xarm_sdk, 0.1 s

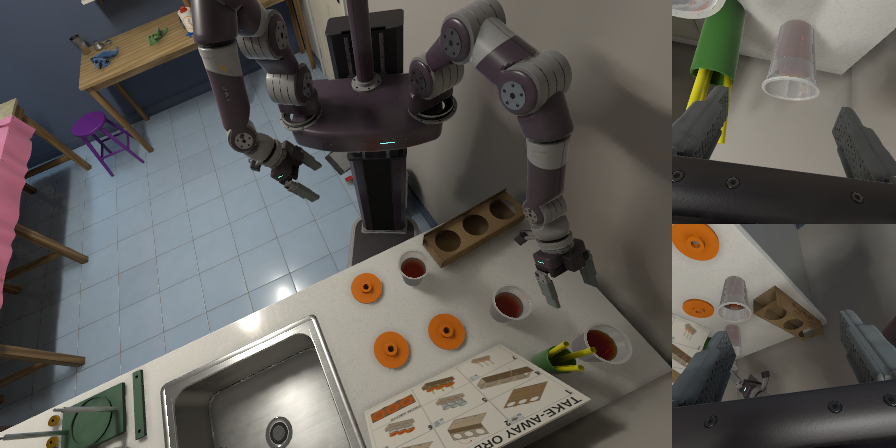R 287 -118 347, -5 53 -85, -100 -8 1, 94. L 502 507 189, 59 40 -70, -54 84 2, 94. Base. Camera 782 121 998, -48 -21 -85, -12 98 -18
right.set_servo_cartesian([286.6, -118.1, 346.5, 179.5, 32.3, -85.4])
right.set_gripper_position(849)
left.set_servo_cartesian([501.6, 506.6, 188.8, 178.5, 45.3, -148.2])
left.set_gripper_position(849)
base.move(0.0, 0.0, 0.0)

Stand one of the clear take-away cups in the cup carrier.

right.set_servo_cartesian([287.1, -118.0, 346.2, 179.4, 32.3, -85.5])
left.set_servo_cartesian([521.5, 543.4, 166.1, 180.7, 53.3, -148.1])
base.move(0.1, 0.0, 0.0)
